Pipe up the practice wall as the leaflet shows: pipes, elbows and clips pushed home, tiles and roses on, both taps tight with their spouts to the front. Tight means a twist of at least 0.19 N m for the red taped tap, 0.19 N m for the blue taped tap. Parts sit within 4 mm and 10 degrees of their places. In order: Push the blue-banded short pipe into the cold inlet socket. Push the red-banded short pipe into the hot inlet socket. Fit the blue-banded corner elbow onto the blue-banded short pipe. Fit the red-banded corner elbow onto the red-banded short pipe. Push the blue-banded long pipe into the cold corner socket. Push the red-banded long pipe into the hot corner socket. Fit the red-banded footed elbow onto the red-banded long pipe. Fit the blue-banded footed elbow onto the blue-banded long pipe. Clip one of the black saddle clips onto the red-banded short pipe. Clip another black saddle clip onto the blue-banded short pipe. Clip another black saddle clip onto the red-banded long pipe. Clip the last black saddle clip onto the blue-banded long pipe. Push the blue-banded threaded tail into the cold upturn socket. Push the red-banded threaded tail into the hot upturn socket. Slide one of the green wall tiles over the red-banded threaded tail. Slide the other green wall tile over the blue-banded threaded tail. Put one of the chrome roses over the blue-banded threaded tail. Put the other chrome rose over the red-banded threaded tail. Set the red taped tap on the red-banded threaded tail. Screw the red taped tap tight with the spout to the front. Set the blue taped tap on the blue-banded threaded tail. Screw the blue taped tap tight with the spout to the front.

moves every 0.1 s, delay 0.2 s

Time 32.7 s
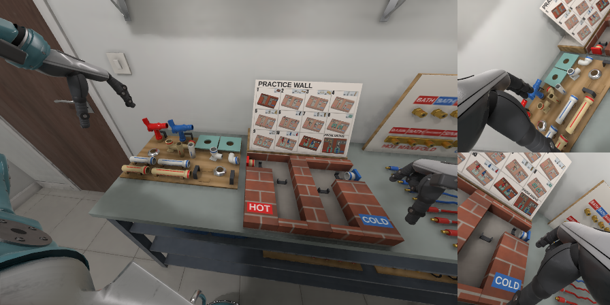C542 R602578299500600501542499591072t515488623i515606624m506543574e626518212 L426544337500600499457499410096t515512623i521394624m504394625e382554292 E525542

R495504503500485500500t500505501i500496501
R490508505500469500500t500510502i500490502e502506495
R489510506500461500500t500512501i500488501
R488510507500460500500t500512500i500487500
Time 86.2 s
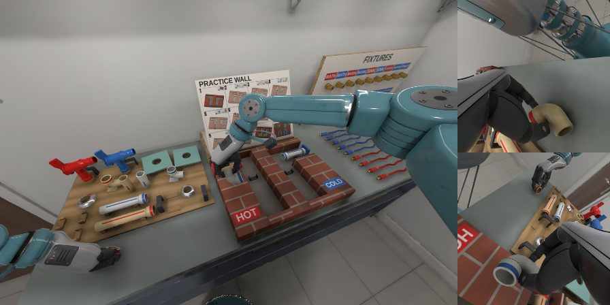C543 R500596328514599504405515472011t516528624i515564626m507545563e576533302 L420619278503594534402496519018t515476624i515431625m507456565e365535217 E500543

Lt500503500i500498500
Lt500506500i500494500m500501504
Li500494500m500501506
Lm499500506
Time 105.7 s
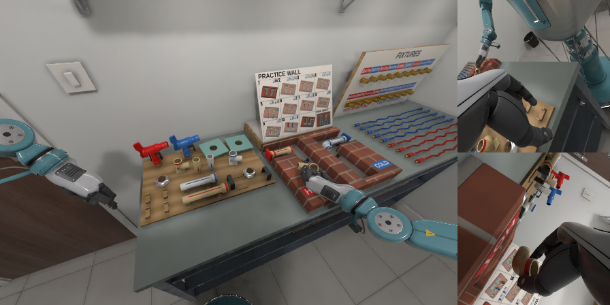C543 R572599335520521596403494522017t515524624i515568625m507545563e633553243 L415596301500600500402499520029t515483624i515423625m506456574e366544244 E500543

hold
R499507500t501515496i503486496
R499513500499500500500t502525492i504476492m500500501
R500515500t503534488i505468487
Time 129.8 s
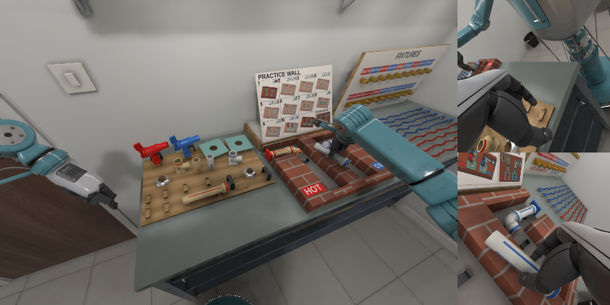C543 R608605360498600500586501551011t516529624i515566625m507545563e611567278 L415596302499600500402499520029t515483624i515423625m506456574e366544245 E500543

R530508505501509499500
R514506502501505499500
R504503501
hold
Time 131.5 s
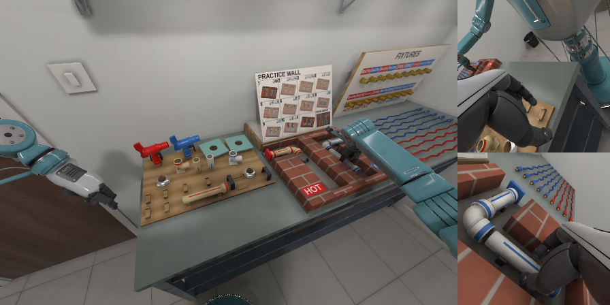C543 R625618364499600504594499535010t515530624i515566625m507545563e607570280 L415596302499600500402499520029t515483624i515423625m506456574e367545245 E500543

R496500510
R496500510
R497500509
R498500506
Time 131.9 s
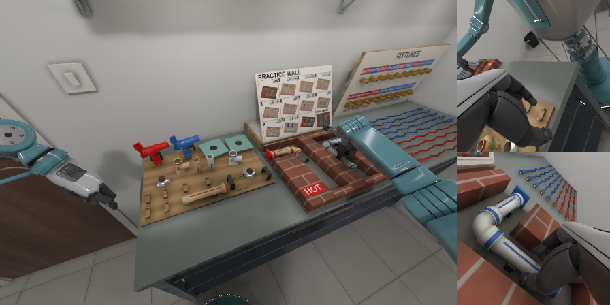C543 R624618368499600503594500535010t514530624i515566625m507545563e603569284 L415596302499600500402499520029t515483624i515423625m506456574e367545245 E500543

R499500503t504516495
R501500499
R502500494
R502500495
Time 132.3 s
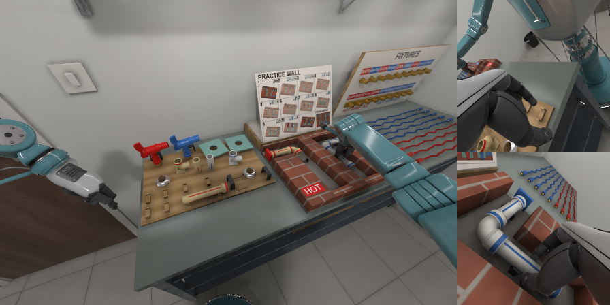C543 R623618370499600503594499534010t514530624i515565625m507545563e601568286 L415596302499600500402499520029t515483624i515423625m506456574e367545245 E500543

hold
hold
R501500500t500508498i501492498
R500500501t499500500i500499500
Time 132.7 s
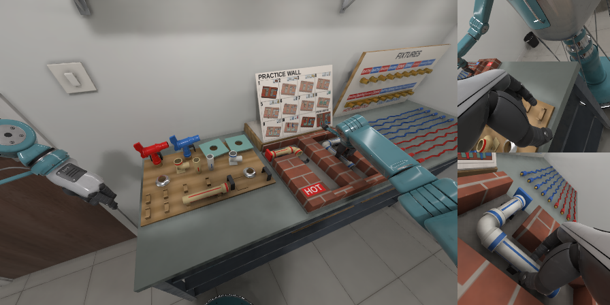C543 R624618368499600504594499535010t516530624i515565625m507545563e603569284 L415596302500600500402500520029t515483624i515423625m506456574e367545245 E500543

R500500501t500499500i500501500
R500498500t500499500i500502500
R500487500t501499500
R501475500
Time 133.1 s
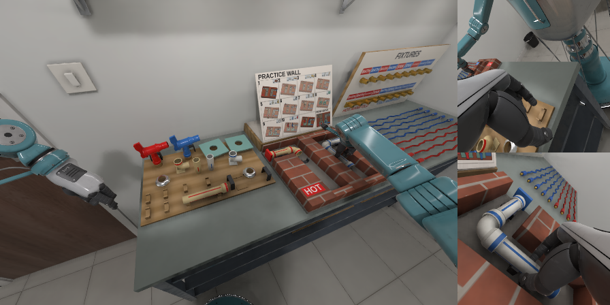C543 R623618369499600504594499535013t516528624i515567625m507545563e602568285 L415596302499600500402499520029t515483624i515423625m506456574e367545245 E500543

R500470500t500498500m500500502e508486501
R500474500m500499505
R500485500t499498500i500501500m500498507
Rm500498505
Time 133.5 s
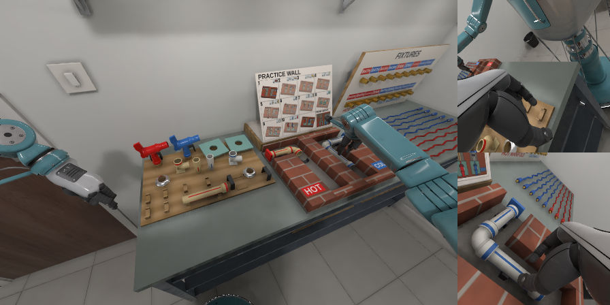C543 R624608369499600504594499535015t516526624i515568625m507545564e604565285 L415596302500600500402499520029t515483624i515423625m506456574e367544245 E500543

Rt499499500m500498504
Rm500500502
R497500499500499500500t500497500i500503500m500500502
R485500495500495500500m500501502
R470501491500490500500
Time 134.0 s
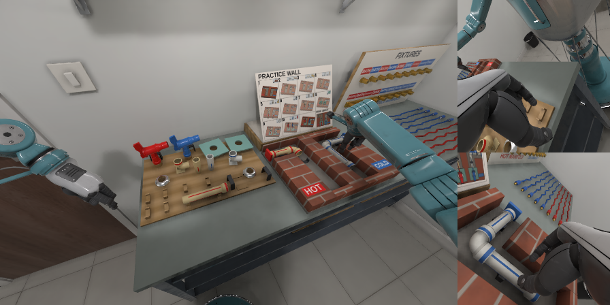C543 R623606369499600504594499535015t515525624i515569625m507542571e605563285 L415596301499600500402499520029t515483624i515423625m506456574e366544245 E500543

R455501486500486500500m500501502
R445501483499483500500t500499500
R441501482499481500500
R440502482499480500500e501508494
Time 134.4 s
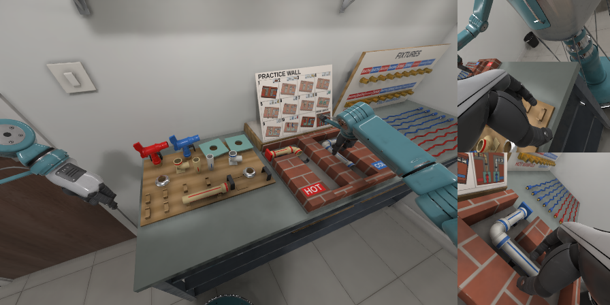C543 R612606365499600504588499547020t515522624i515572625m507543573e608567281 L415596301500600500402500520029t515483624i515423625m506456574e366544245 E500543

R440502481499481500500e498506497
R440501481499481500500e495507501
R439501481499481500500e491508504
R439502482499481500500e488508506
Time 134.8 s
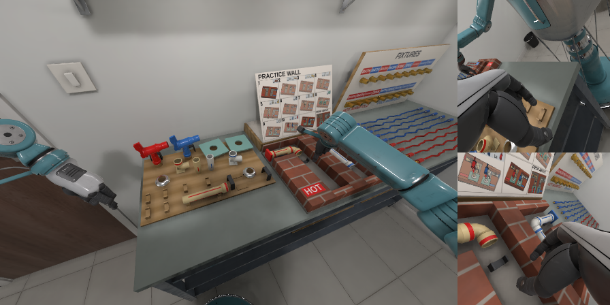C543 R587606358499600503572498569021t515522624i515572625m507543574e609571278 L415596302500600500402500520029t515483624i515423625m506456574e367545245 E500543

R439501482499481501500
R440501482499480500500
R440501482499480500500
R440501482499481500500
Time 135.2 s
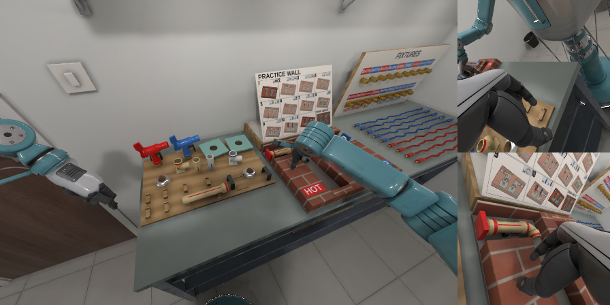C543 R561607349499600502550499587021t515522624i515572625m507543574e604574280 L415596302499600500402499520029t515483624i515423625m506456574e367544245 E500543

R440501481499481500500e475505513
R440500482500481500500e473503513
R440501482500481500500e470503513
R440501482499481500500
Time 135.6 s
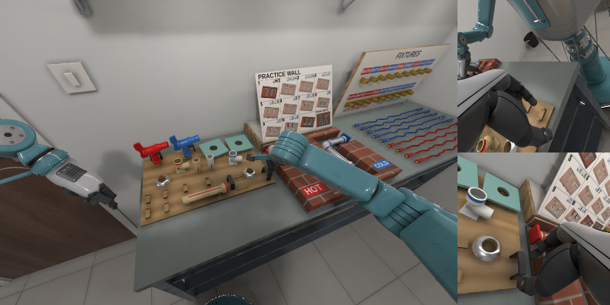C543 R535607341499600501523499597021t515522624i515572625m507543574e594577285 L415596302499600500402499520029t515483624i515423625m506456574e367545245 E500543

R441501482499481500500
R441501481499481500500
R442501482500481500500
R444500483500482501500e465497507
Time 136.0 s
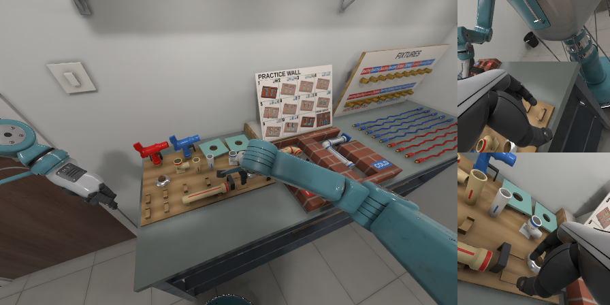C543 R509608334500600500495500600021t515522624i515572625m507543574e579579290 L415596301499600500402499520029t515483624i515423625m506456574e367544245 E500543

R455500486500486500500e472496506
R469501490500490500500e480497503
R484501495
hold
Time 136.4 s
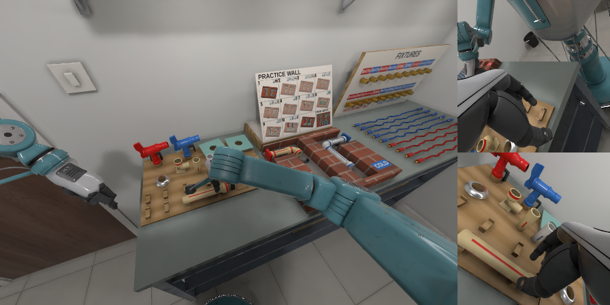C543 R487608327501600500470500595021t515522624i515572625m507543574e565578293 L415596302499600500402499520029t515483624i515423625m506456574e367544245 E500543

R500500500
hold
R500501500
R501511500
R501521500
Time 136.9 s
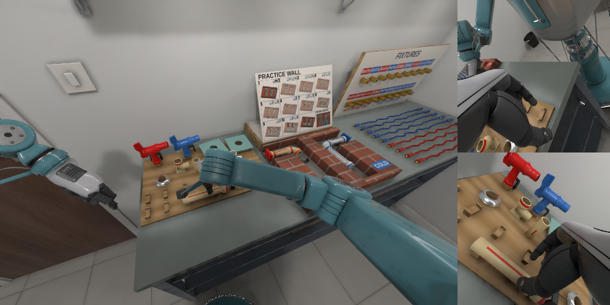C543 R482608325500600500466500594021t515522624i515572625m507543574e562578293 L415596302499600500402499520029t515483624i515423625m506456574e367545245 E500543

R501524501
R500520500500499501500
R500512500
hold
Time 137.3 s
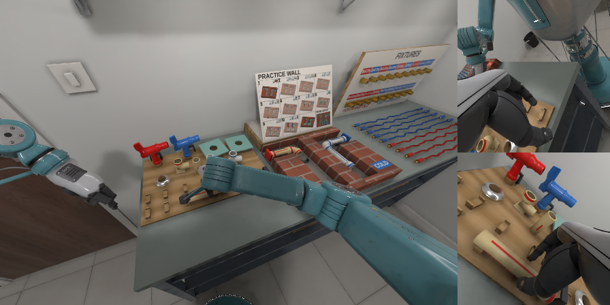C543 R483615325500600500466500594021t515522624i515572625m507543574e562581292 L415596302499600500402499520029t515483624i515423625m506456574e366545245 E500543

hold
Rt500502500i500499500
Rt500504500i500497500
Rt500504500
Rt500504500i500496500
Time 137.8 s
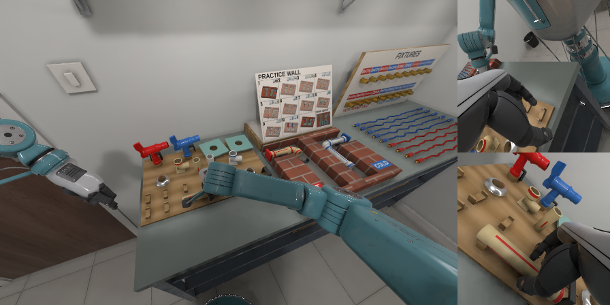C543 R483618325499600500465500594019t515523624i515572625m507543574e563582291 L415596302499600500402499520029t515483624i515423625m506456574e367545245 E500543

Rt500503500
Rt500503500i500496500
Rt500503500
Rt500499500i500496500
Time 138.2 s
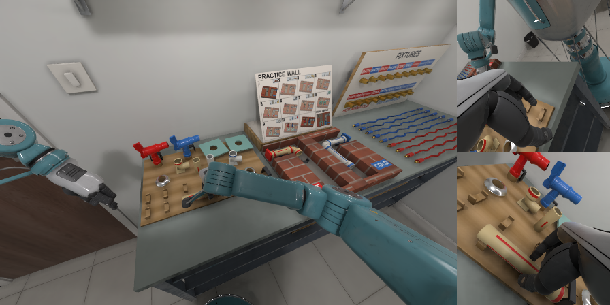C543 R483618325499600500465500594013t515527624i515567625m507543574e563582291 L415596302499600500402499520029t515483624i515423625m506456574e367545245 E500543

Rt500502499i501498499
Rt500507498i501495498m500500498
Rt501511498i501492498m500500497
Rm500500497
Rm500500497
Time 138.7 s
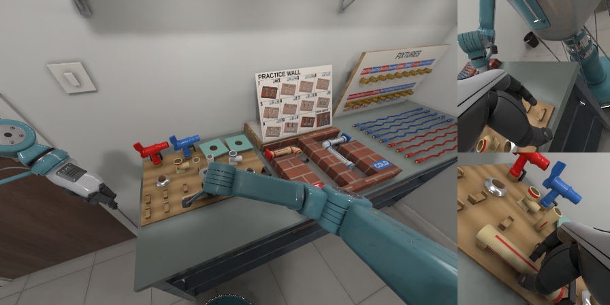C543 R483618325499600500465500594011t515528624i516566625m507543574e563582291 L415596302499600500402499520029t515483624i515423625m506456574e367545245 E500543

Ri501491498m500500497
Rm500500497
R500498500m500500497
R500487500
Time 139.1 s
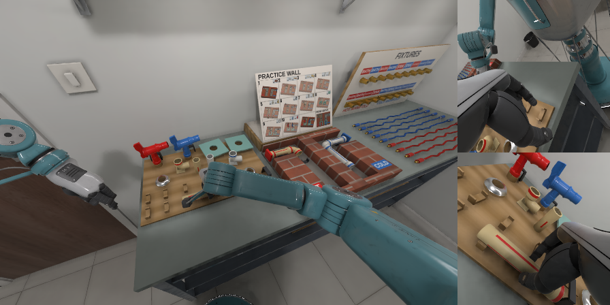C543 R483618325499600500465500594010t516529624i515566625m507543569e563582291 L415596302499600500402499520029t515483624i515423625m506456574e367545245 E500543

R501476500500501500500m500500497
R506473502500503500500
R514476503500506500500
R529485508500512500500m500501498e516494503
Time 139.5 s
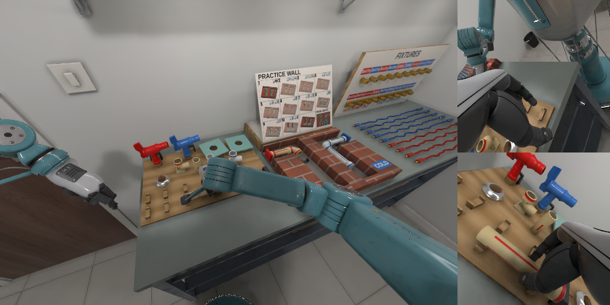C543 R483613325499600500466500594010t516529624i515566625m507544566e563581292 L415596302500600500402499520029t515483624i515423625m506456574e367545245 E500543

R544494511500518500500e525498499
R554498514500523500500e531501495
R559499515500525500500
R561499515500525500500
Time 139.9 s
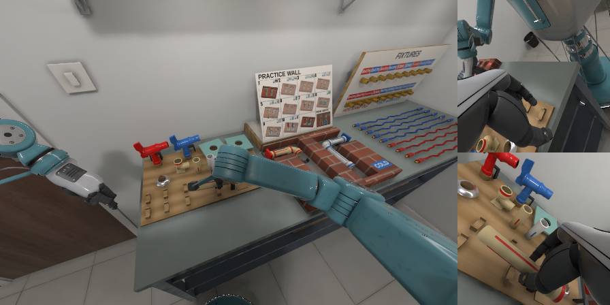C543 R494606328499600500482500598011t516529624i515566625m507544563e569578293 L415596301500600500402500520029t515483624i515423625m506456574e367544245 E500543

R561499516500525499500
R561499516500526499500e528497491
R561499515500526500500e527496491
R561499515500526500500e526496490
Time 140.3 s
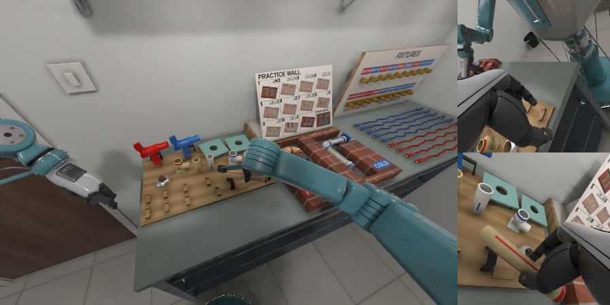C543 R520606335499600501519500598011t516529624i515566625m507545563e583579289 L415596302500600500402500520029t515483624i515423625m506456574e366544245 E500543

R560499515500525500500e523496491
R560499516500525500500e520495491
R560499516500525500500e518494492
R561498515500526499500e516493494
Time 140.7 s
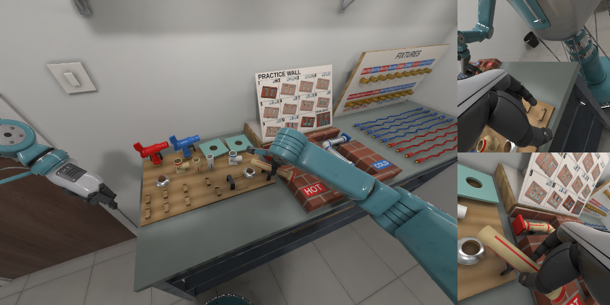C543 R546605341498600501554500584011t516529624i515566625m507545563e594578284 L415596302500600500402500520029t515483624i515423625m506456574e366544245 E500543

R560498515500526499500e513493495
R557499515500524500500e510493497
R552501513501522500500e508493498
R538507509501516499500
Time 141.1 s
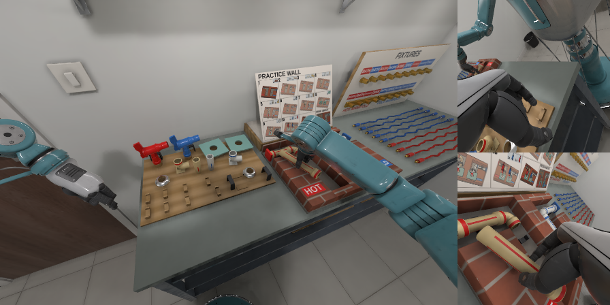C543 R572604348499600501581500558011t516529624i515566625m507545563e601575281 L415596301500600500402500520029t515483624i515423625m506456574e366544245 E500543

R523510506500509499500
R510508503500504500500
R503503501
hold
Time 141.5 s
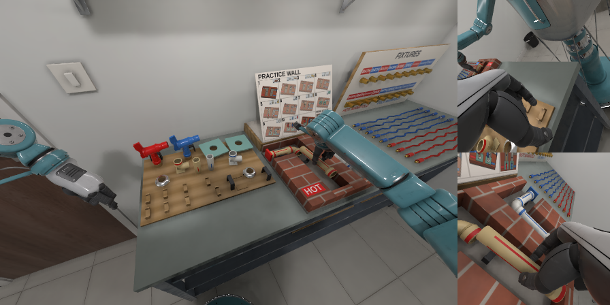C543 R589607352499600502593500537011t516529624i515566625m507545563e603573281 L415596302499600500402499520029t515483624i515423625m506456574e366544245 E500543

hold
R500510499503500500500t501511497i502489497
R500520499505501501500t501516495i503484495
R500523499504501501500t501517495
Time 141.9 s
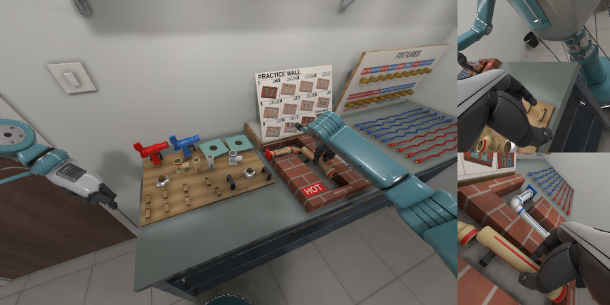C543 R590608353499600502593501536011t516529624i515566625m507545563e603574281 L415596302499600500402499520029t515483624i515423625m506456574e367544245 E500543

R500519500t501517495i502483495
R499513500
R499507500
R499502502
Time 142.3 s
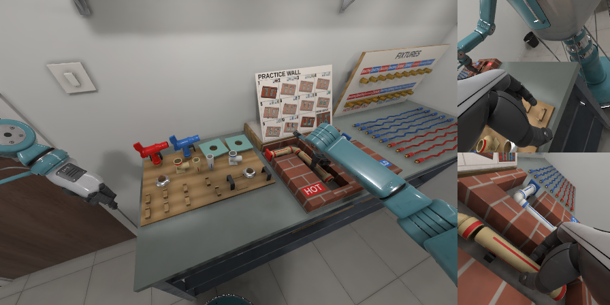C543 R590616352498600507594500535010t515530624i516565625m507545563e604578277 L415596302500600500402499520029t515483624i515423625m506456574e366544245 E500543

R498500505
R497500507
R497500509
R496500510
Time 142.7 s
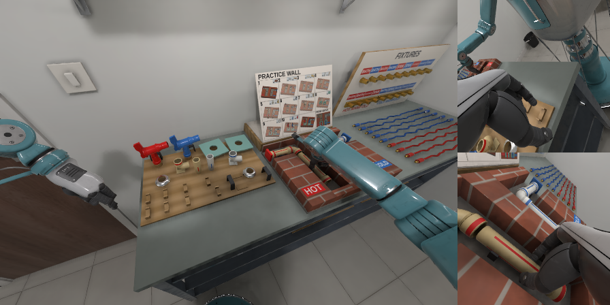C543 R589618353498600507594500535010t515530624i515565625m507545563e603578278 L415596302499600500402499520029t515483624i515423625m506456574e367544245 E500543

R496500510
R496500510
R497500509
R498500506
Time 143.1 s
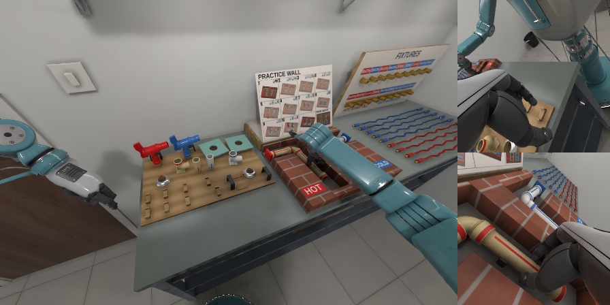C543 R587618357498600507594500535010t515530624i515565625m507545563e599578281 L415596302499600500402499520029t515483624i515423625m506456574e367544245 E500543

R499500503
R500500498t504517495
R502500494
R502500494
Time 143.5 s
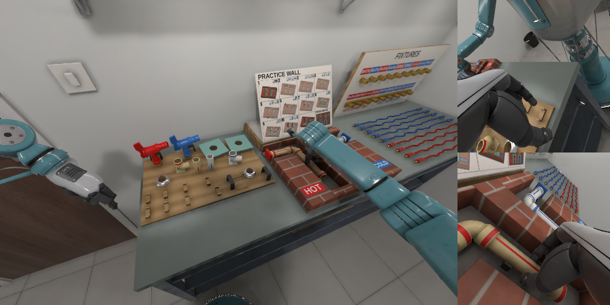C543 R587618359498600507594500534010t514530624i515565625m507545563e597577283 L415596302499600500402499520029t515483624i515423625m506456574e366545245 E500543

hold
hold
R500500500t500513496i502487496
R500501501t500504499i501496499
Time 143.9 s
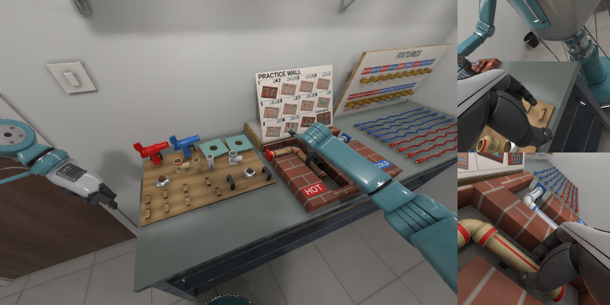C543 R587618358498600508594499535010t517530624i515565625m507545563e599578281 L415596301500600500402500520029t515483624i515423625m506456574e367544244 E500543

R500500501t500499500i500501500
R500498500i500501500
R500487500t501499500i500502500
R500474500t501498500i500502500e505488505
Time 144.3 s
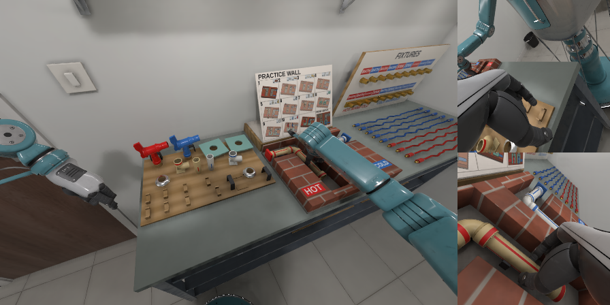C543 R587618358498600507594500535012t516528624i516566625m507545563e599578281 L415596302499600500402499520029t515483624i515423625m506456574e367544245 E500543

R500470500t500497500m500500502
R500475500t499497500m500499506
R500485500m500498507
Rt499499500m499499507
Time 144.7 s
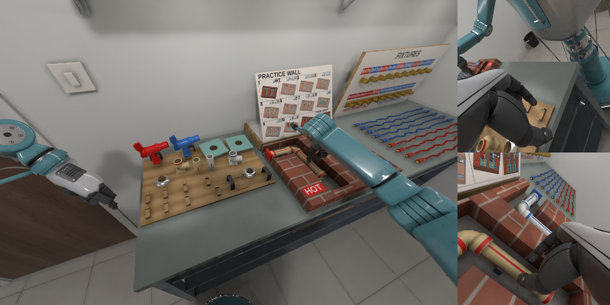C543 R587609358498600507594499535015t517526624i516569625m507544563e600574283 L415596301500600500402499520029t515483624i515423625m506456574e367544245 E500543

Rm499500505
Rt499500500m500500502
R500500502500498499500t499503500i499498500m500501502
R498501509499486497500t499505500i499495500
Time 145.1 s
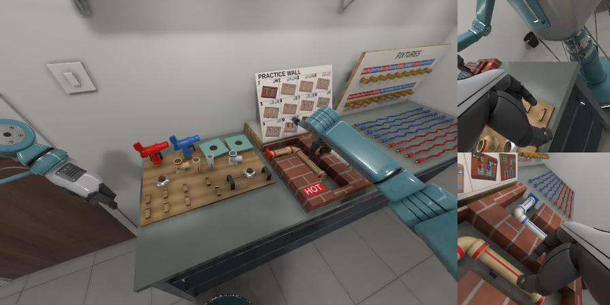C543 R587605358498600507594500535016t516525624i516569625m506543572e600573284 L415596301499600500402499520029t515483624i515423625m506456574e366544245 E500543

R497502517498473495500i500495500
R497502521497466494500t500504500i500495500
R497502523497464494500t500504500i500495500
R497502523497463494500t500504500i500495500
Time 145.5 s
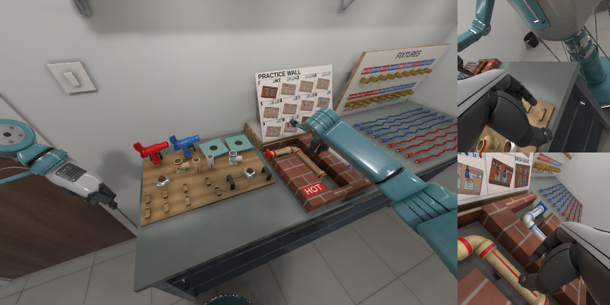C543 R587606362501600505585497553011t515529624i515566625m506544574e601572283 L415596301500600500402499520029t515483624i515423625m506456574e367544245 E500543

R497502523497463494500t500504500i501494500e506490500
R497502523497462493500t500504500i501494500e504489502
R497501523498462494500t500504500i501494500e501490504
R496502523498463494500t500504500i501494500e497491506
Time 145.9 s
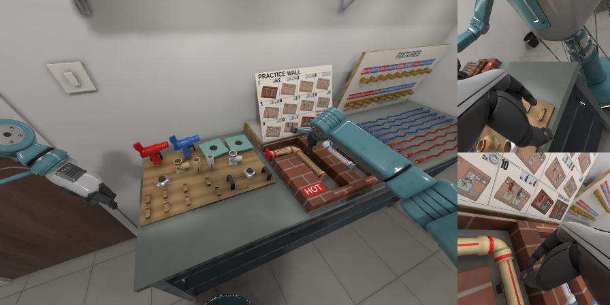C543 R586607371508600502546494589003t515533624i516559626m506544574e604568283 L415596301499600500402499520029t515483624i515423625m506456574e367544245 E500543

R496502522498463494500t500504500i501495500
R497504520497466494500t500505500i500496499
R498507517498472495500t500505500
R498513510499483497500t500502499i500497499
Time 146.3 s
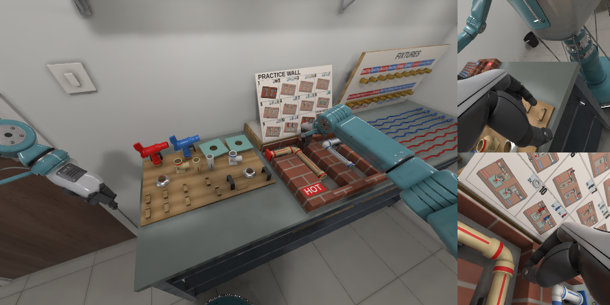C543 R584608381516599504492497600000t515538624i517553626m506544574e602564286 L415597302499600500402499520029t515483624i515423625m506456574e367545245 E500543

R499518504500493499500t500506498i501492498m500500499
R500520500t501510496i502488496m500500497
R499518500t501512496i502487495
R495512499t501509497i501492497m500500497
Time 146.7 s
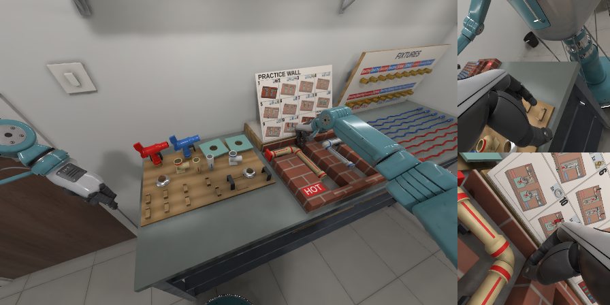C543 R584613386520598507466500594000t515540624i517551626m506544574e597564290 L415597302499600500402499520029t515483624i515423625m506456574e367545245 E500543

R491505499t501512496i502490496m500500497
R492501499t502513496i502488496m500500497
R493501500m500500497
R492500500m500500497
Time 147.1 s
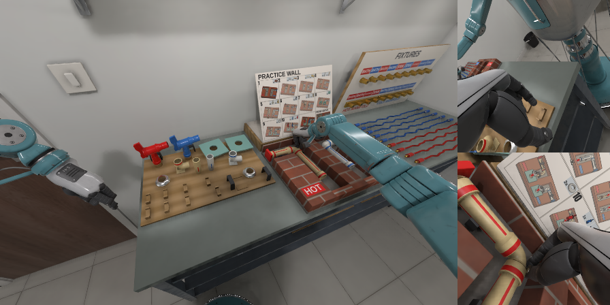C543 R582618386520598507466500594000t513541624i517550625m506544570e595566290 L415596302499600500402499520029t515483624i515423625m506456574e366545245 E500543

R492500500t504502500i500501500
Rt505514496i502487495m501500500
Rm500500499
Rm500501498
